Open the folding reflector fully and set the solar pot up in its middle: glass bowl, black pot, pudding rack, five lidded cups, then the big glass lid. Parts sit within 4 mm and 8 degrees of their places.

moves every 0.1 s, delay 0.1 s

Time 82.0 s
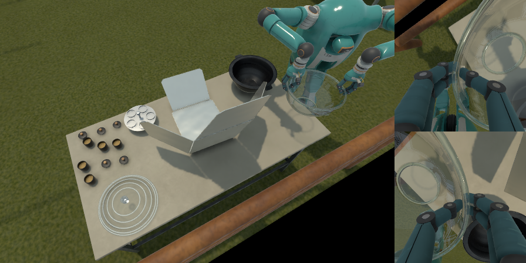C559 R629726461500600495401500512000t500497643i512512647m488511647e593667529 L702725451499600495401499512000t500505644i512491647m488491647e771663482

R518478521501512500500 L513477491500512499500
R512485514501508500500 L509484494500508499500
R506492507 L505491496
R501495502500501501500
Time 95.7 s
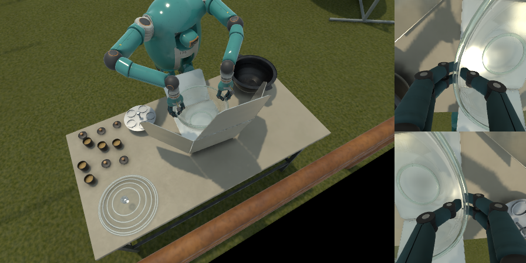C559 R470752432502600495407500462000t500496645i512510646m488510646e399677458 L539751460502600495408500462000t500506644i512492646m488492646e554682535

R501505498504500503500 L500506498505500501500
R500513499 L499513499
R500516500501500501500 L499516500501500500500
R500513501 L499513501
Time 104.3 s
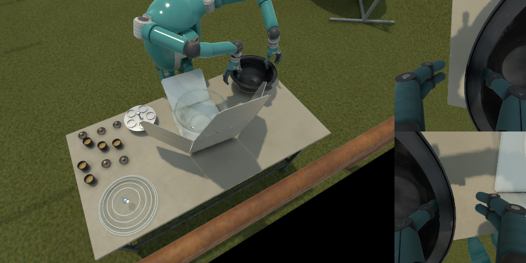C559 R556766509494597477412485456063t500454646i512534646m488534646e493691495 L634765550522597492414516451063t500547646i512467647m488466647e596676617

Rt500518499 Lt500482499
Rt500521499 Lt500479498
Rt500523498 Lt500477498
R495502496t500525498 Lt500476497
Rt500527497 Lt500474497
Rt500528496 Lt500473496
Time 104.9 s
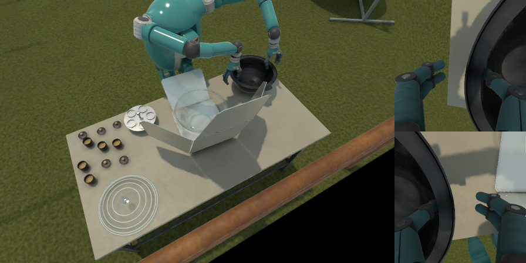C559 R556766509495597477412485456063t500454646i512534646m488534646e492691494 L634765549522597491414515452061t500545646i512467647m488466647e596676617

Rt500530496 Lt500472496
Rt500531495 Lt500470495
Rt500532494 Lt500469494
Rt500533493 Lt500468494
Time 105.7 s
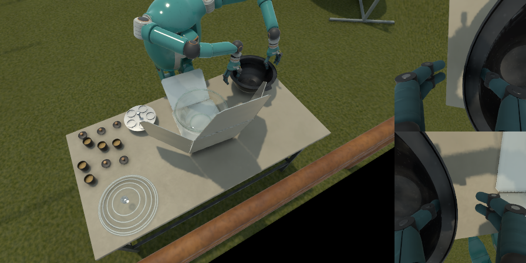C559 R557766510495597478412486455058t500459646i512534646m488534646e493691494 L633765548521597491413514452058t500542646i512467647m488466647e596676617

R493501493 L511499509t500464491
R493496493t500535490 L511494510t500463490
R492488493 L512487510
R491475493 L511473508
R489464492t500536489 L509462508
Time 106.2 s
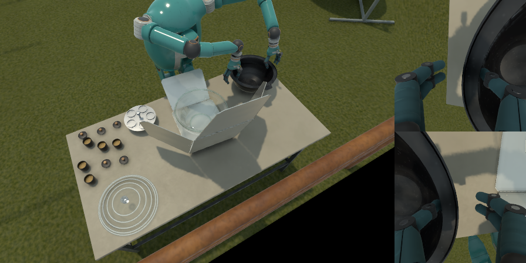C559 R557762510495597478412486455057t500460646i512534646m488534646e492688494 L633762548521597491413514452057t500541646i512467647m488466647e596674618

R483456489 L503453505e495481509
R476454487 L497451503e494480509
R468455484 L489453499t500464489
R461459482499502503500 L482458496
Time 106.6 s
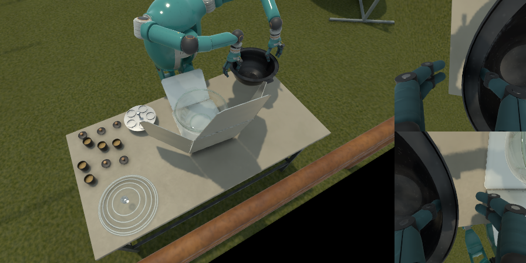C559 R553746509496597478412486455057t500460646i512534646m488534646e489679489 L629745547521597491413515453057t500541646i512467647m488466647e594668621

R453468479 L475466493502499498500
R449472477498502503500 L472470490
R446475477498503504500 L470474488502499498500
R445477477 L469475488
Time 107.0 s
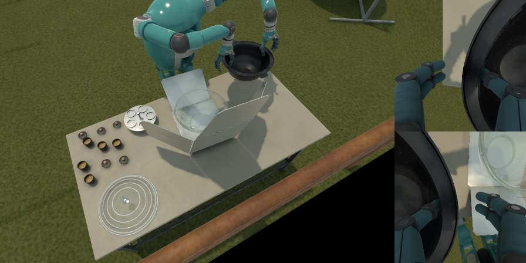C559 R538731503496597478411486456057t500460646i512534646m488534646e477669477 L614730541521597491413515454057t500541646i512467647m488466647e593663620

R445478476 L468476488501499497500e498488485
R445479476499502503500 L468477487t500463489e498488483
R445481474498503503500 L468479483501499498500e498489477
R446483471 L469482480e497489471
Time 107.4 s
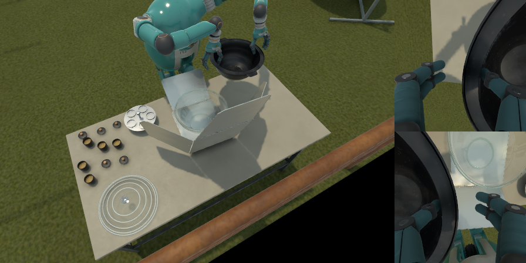C559 R516720495496597478410487458057t500460646i512534646m488534646e454662465 L593719532521597491412515455057t500541646i512467647m488466647e592658609

R448484467499502504500 L471483476501499498500
R448489464499503504500 L472488472
R450493460 L474492468501499498500
R453496457e443500493 L477494465
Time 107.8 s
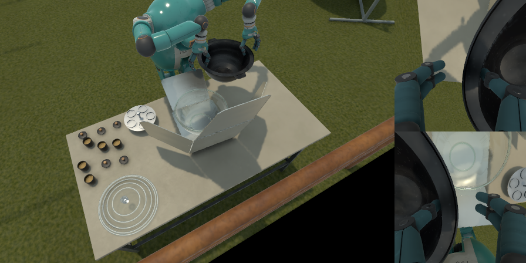C559 R500714485495597478410486460057t500459646i512534646m488534646e438660460 L577713521521597490411515456057t500541646i512467647m488466647e590655597

R457499455499502504500e447501497 L480498463501499497500e485495455
R459502454499503504500t500537489 L483502461e482497455
R463505452499503503500 L486505459501499498500
R465508450 L488508458501500498500
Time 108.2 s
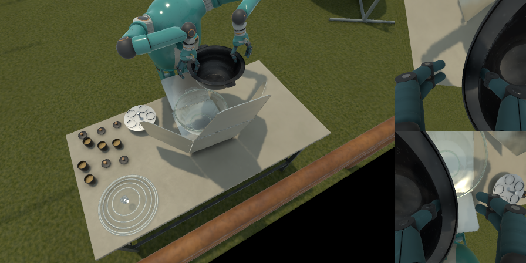C559 R485713468494597478409486461057t500460646i512534646m488534646e417660459 L563712503521597490411515458057t500541646i512467647m488466647e583653576

R467510449498503503500 L490510456
R468511450 L492511456501499497500
R469514451 L493514458501499497500
R470517454499503502500t500536489 L495517462t500464489
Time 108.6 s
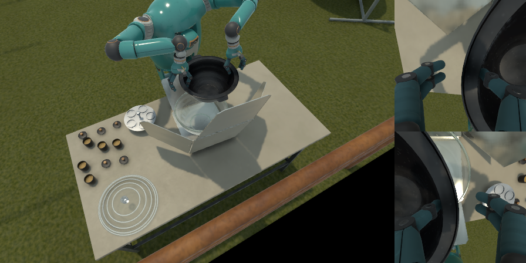C559 R475717449493597478409485462056t500460646i512534646m488534646e404664460 L552716482520597490410515460056t500540645i512467647m488466647e572657556

R472524459 L498524467500499497500
R476530465 L501530473
R480534473e490509501 L505535482
R482536481t500535489e494509500 L508536490
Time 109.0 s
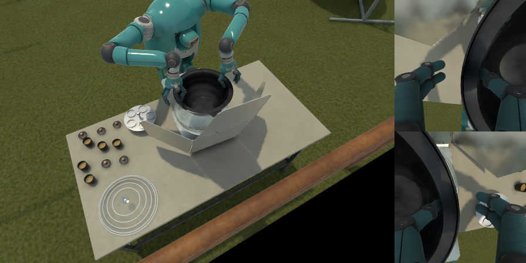C559 R467728433493597478408486463056t500461645i512534646m488534646e397669460 L545726466520597490409515461055t500539645i512467647m488466647e559665542

R485537487e496511499 L511537497501499497500
R487535491 L514534501
R488526494499503503500 L515525503
R488517495 L515516504
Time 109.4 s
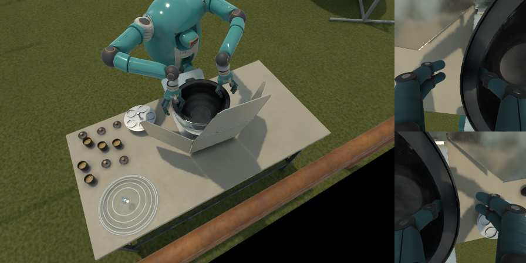C559 R465743429493597478408485463055t500462645i512534646m488534646e397674459 L543742462520597490409515461054t500538645i512467647m488466647e556675537

R488509494499502502500 L515508504
hold
hold
hold
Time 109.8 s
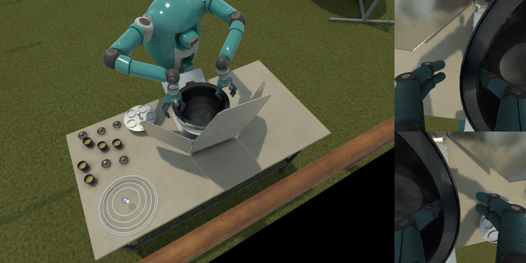C559 R465748429493597478408486463054t500462645i512534646m488534646e398676459 L543747461520597490409515461054t500538645i512467647m488466647e556677537

Lt500467490
hold
R488503494 L517501505
R487506493 L519504505
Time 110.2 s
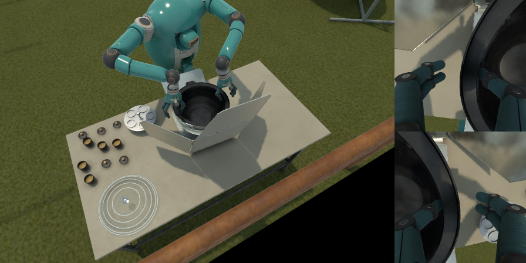C559 R465748429493597478408486463054t500462645i512534646m488534646e398676459 L543747461520597490409515461054t500538645i512467647m488466647e556678537

R487512493t500534490 L519510505
R487517493t500534490 L519515505
R486520493 L518518505t500467491
R486519493 L518518505
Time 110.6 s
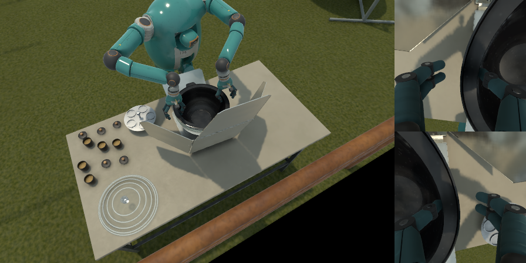C559 R466753429494597478408486463055t500462645i512534646m488534646e398678458 L543751461520597490409514461054t500538645i512467647m488466647e556680537

R486516493t500534490 L517516505
R486513493 L517512505
R489508495 L514506503
R493503497 L509502502
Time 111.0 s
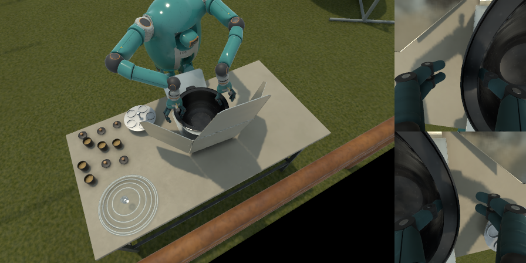C559 R466760429494597478408486463055t500462645i512534646m488534646e399681458 L543758461520597490409514461055t500538645i512467647m488466647e556684536

R497504499 L504502500
R500503500500502503500 L501502499
R501501501t500525491 L500500498
R502500501t500521493 L498498498t500479493
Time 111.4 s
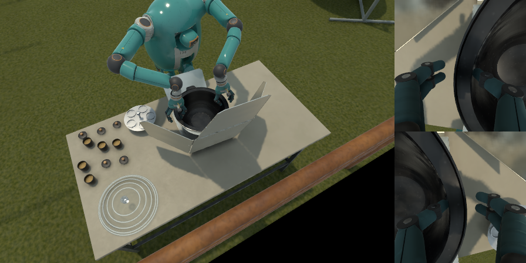C559 R469761431493597479408485464042t500475643i512534646m488534646e403682457 L540759460521597490409516460042t500526644i512467647m488466647e552685534

R501497501t500516495 L499496499t500484494
R500495500t500511496 L500494500t500489496
Rt500505498 Lt500494498
Rt500501499 Lt500499500
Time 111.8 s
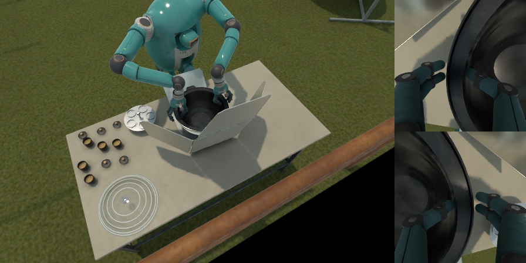C559 R470760432491597478408484465034t500483642i512534646m488534646e404682456 L538759459522597491410517460034t500518642i512467647m488466647e550685533

Rt500498501 Lt500502501
Rt500495502 Lt500505501
Rt500493502 Lt500507502
Rt500491502 Lt500509502
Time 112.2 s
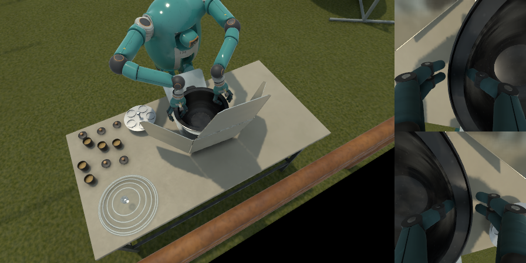C559 R470760431491597478408484465037t500480643i512534646m488534646e404682456 L539758460523597491410517460037t500520643i512467647m488466647e550685533

Rt500490502 Lt500510502
Rt500491501 Lt500509502
Rt500493501 Lt500507501
L499498500
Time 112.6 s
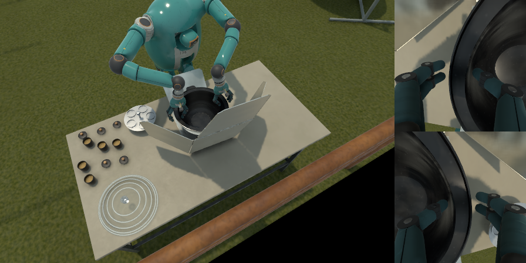C559 R469760431491597478408483465048t500469645i512534646m488534646e404682456 L539758460523597491410517460047t500531645i512467647m488466647e550685534

R500496500 L500492500
R500491500 L500483501
R500483501 L502468505500497501500
R499476502 L504457513500494501500e513469510
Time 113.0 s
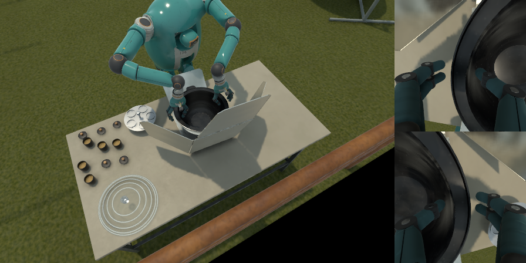C559 R469758431491597478408483465052t500465645i512534646m488534646e404681457 L539755460523597491410517460051t500535646i512467647m488466647e551682534

R493469504501498500500 L509457528499487503500
R484469508502496500500 L513464542499481504500
R474478514504494499500e469481513 L517473550499477505500
R466491520505492499500 L517479554499475506500
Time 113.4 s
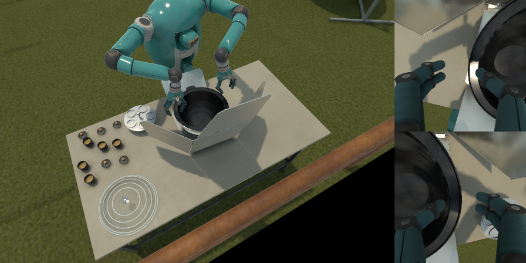C559 R466746433492597479409484462052t500465645i512534646m488534646e398676459 L543737471521598494418513444051t500535646i512467647m488466647e562669542

R465502524506491499500 L517483556500475506500
R469509528507491499500 L517483556500475506500
R477513532507491499500 L518483555499474506500
R485516535506492499500 L518483555499474506500e525485553
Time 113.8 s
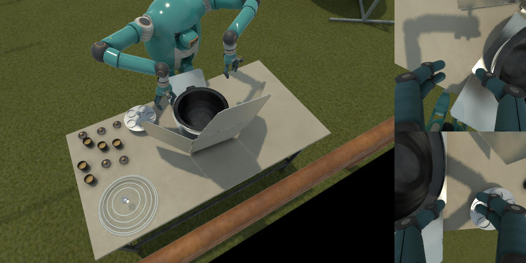C559 R452745444496599487414490450052t500465645i512534646m488534646e383671467 L550728495514599498444506418051t500535646i512467647m488466647e578661561

R492517537506492499500 L518483555500475506500
R497517536506493499500 L517483554500475505500
R499516531505494499500 L516484552500476505500
R500513525504495499500 L515485547500478505500
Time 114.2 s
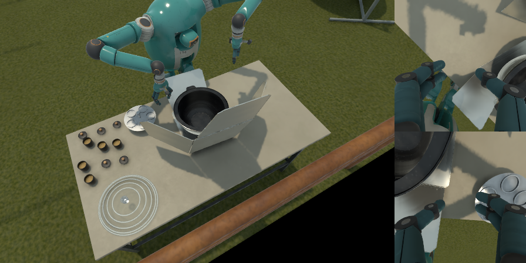C559 R448754462499600497422497438052t500465645i512534646m488534646e378671470 L559720522505600500483501401051t500535646i512467647m488466647e590655592

R500508517503497499500 L511489534500484504500
R500505510502498500500 L507494521500491502500
L503497509500496501500
L501499502
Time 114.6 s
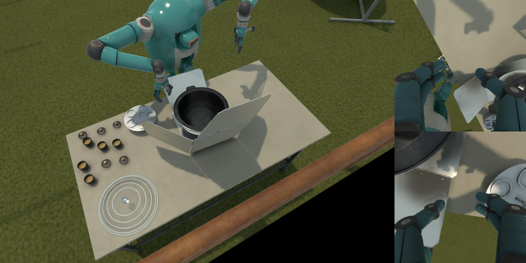C559 R448757468500600500424500435052t500465645i512534646m488534646e378672469 L563716535500600499503499400051t500535646i512467647m488466647e591655604

hold
hold
B501500499
R500500500 B505496491
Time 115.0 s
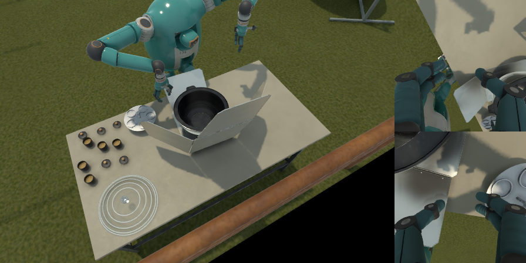C559 R448757468500600500424500434052t500465645i512534646m488534646e378672469 L563716535500600500504500400051t500535646i512467647m488466647e591655605

B512490475
B521484459
B528478446
B531475438
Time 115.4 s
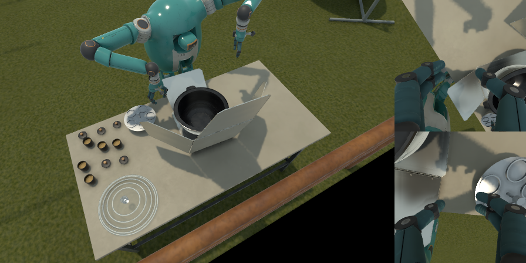C559 R438757462500600500419500442052t500465645i512534646m488534646e370672469 L559716519500600499495499400051t500535646i512467647m488466647e592655590

B532474435
B531475438
B526479447
B520484460
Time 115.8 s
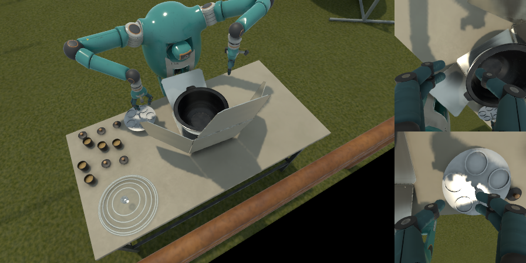C559 R415757451500600500409500458052t500465645i512534646m488534646e350672471 L544716483500600500476500403051t500535646i512467647m488466647e591655547

B512491476
hold
hold
hold
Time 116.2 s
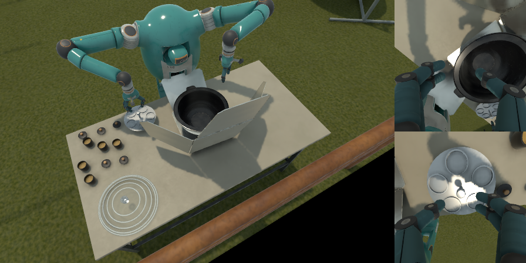C559 R407757448500600500407500464052t500465645i512534646m488534646e341672473 L538716472500600500470500405051t500535646i512467647m488466647e588655529

hold
hold
hold
hold
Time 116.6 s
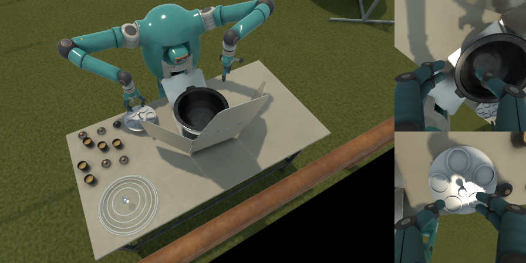C559 R407757449500600500407500464052t500465645i512534646m488534646e341672473 L538716473500600500470500405051t500535646i512467647m488466647e588655530

R500508501t500502500i500498500m500498500
R500518501t500505500i500495500m500495500
R500524500
R500526500t500505500i500495500m500495500
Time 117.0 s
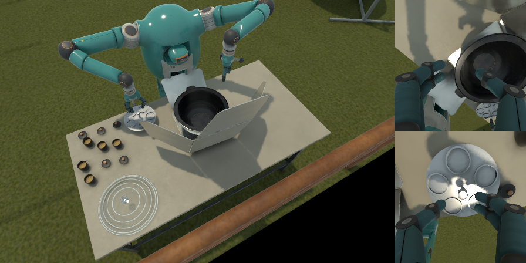C559 R407762449500600500407500464047t500468645i512532647m488531646e342674472 L538716473500600500470500405051t500535646i512467647m488466647e588655530

R500522500t500505500i500495500m500495500
R500515500t500505500i500495500
R500508500t500505500i500495500m500496500
Rt500505500i500495500m500496500
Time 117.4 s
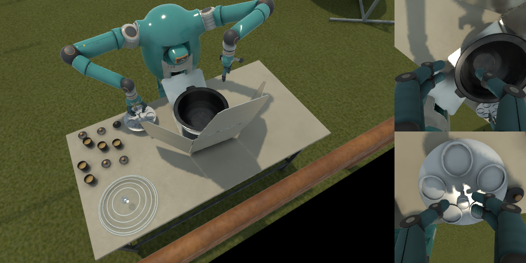C559 R407771449500600500407500464036t500473645i512526646m488526646e343679470 L538716473500600500470500405051t500535646i512467647m488466647e588655530

Rt500505500i500495500m500496500
Rt500505500i500495500m500496500
Rt500505500i500495500m500496500
Rt500505500i500495500m500496500
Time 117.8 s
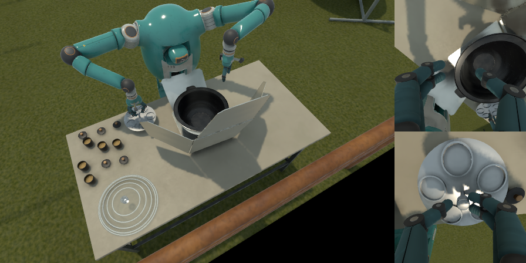C559 R407771449500600500407500464025t500479645i512521646m488522646e343679469 L538716473500600500470500405051t500535646i512467647m488466647e588655530

Rt500505500i500495500m500496500
Rt500505500i500501500m500496500
Rt500505500i500501500m500496500
Rt500501500m500496500
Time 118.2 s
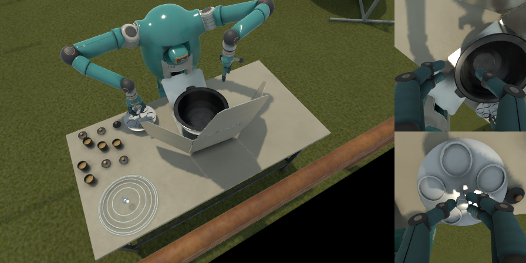C559 R407771449500600500407500463016t500485646i512519647m488517646e343679469 L538716473500600500470500405051t500535646i512467647m488466647e588655530

R500499500t500501500i500499500m500501500
R500493500500499500500t500506498i500495499m500496499
R502485499t500512495i500491497m500493497
R511473499t500514494i500489496m500490496
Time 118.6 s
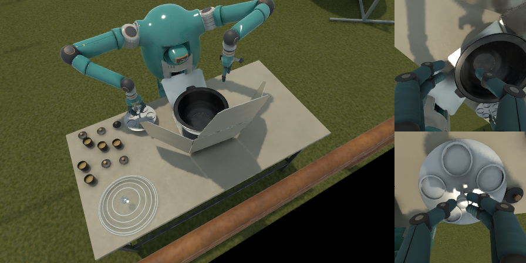C559 R407769449500600500407500463014t500486646i512518647m488517647e343679470 L538716473500600500470500405051t500535646i512467647m488466647e588655530

R522464500500499500500t500508497i500492498m500493498
R533458500500498500500t500503499i500496499m500496499
R540456500500497500500t500502500i500497500m500497500e526492476
R543455499500497500500t500497504i500500503m500501503e532489473
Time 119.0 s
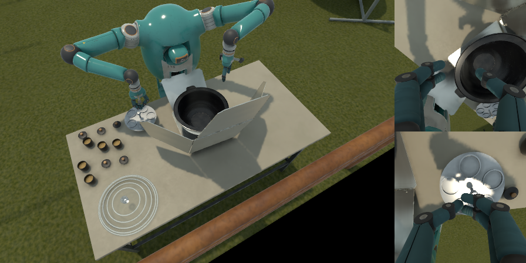C559 R419752449500600500408500461000t500497641i512509644m488509644e346675467 L538716473500600500470500405051t500535646i512467647m488466647e588655530

R542455499500497500500m500501503
R543454499500497500500t500498503i500499502m500499502
R544455499501497500500i500496500m500496500
R547459499501497500500i500495500m500495500
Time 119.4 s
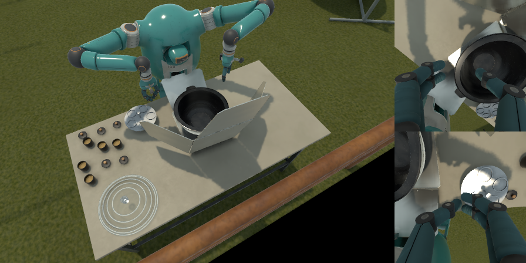C559 R438732448500600499410500457000t500494645i512509647m488509647e361670455 L538716473500600500470500405051t500535646i512467647m488466647e588655530

R550465499500497500500t500504499i500496499m500497499
R555472499500497500500t500510496i500493497m500493497e556486483
R559481499500496500500t500515492i500489494m500489494
R561491499500496500500t500511494i500491496m500492496
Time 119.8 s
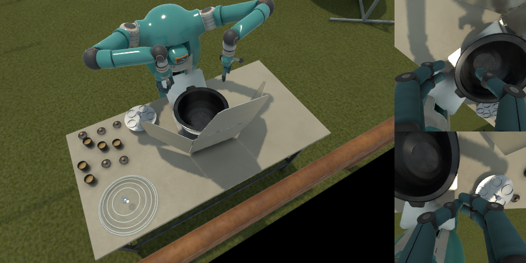C559 R461717447500600500412500452000t500497645i512505646m488505646e383665446 L538716473500600500470500405051t500535646i512467647m488466647e588655530

R562501499500496499500t500503498i500497499m500497499
R560510498499496499500t500499500i500499500m500500501
R556517499499496499500i500499500
R547525499500497499500t500501500m500499500
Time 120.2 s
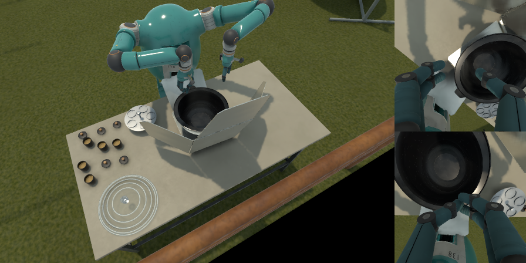C559 R488719447499600500415500447000t500497644i512505646m488505646e410665442 L539716473500600500470500405051t500535646i512467647m488466647e588655530

R538533499500498499500m500499499
R528538498499498499500
R519540499
R511538499
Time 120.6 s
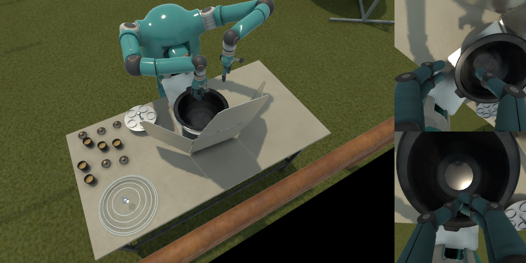C559 R504736446500600500417500444000t500496645i512505646m488505646e429675444 L539716473500600500470500405051t500535646i512467647m488466647e588655530

R505538499
R502537500e503517499
R501535500
R500528500
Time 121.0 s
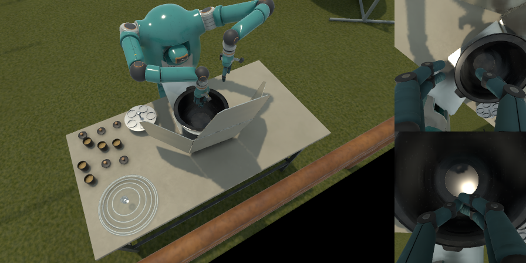C559 R505750446500600499417500444000t500497645i512505646m488505646e431682444 L538716473500600500470500405051t500535646i512467647m488466647e588655530

R500518500
R500509500
hold
hold
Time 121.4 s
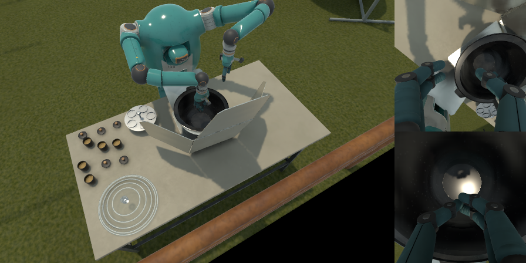C559 R505757446500600499417500444000t500497645i512505646m488505646e432686443 L538716473500600500470500405051t500535646i512467647m488466647e588655530

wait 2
R499491500i500499499
R495482500t500496500i500504500m500504500
R479474500501501500500t500485501i500513501m500513501
R461471501501502500500t500482501i500514500m500518501
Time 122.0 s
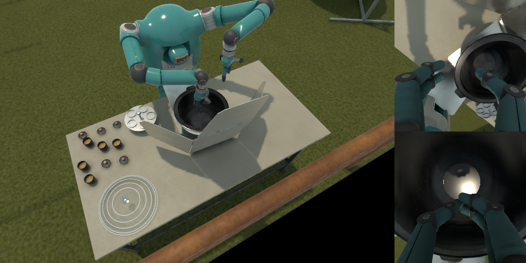C559 R505753446500600499417500444000t500496645i512506646m488506646e430684443 L539716473500600500470500405051t500535646i512467647m488466647e588655530

R447474501500503500500t500481500i500517500m500517500
R439479502500504501500t500488500m500511500
R435483502500505501500
R434486502501504501500m500502500
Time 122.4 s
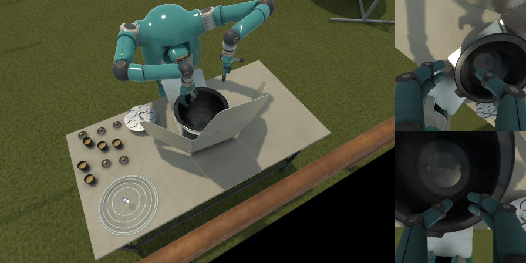C559 R483742447501600499415500448030t500476645i512522646m488523646e409677440 L538716473500600500470500405051t500535646i512467647m488466647e588655530

R433493501501504501500e433489512
R433501501500504501500e434492518
R434510502500504501500e435498523
R437517502501504500500e439502528
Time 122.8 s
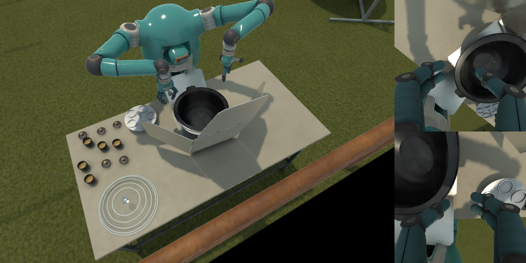C559 R454739448500600499412500453035t500474646i512525646m488525646e379672445 L538716473500600499470499405051t500535646i512467647m488466647e588655530

R439523501501504500500e442501533
R440527501500504501500
R444527501500504501500
R448525501500504500500
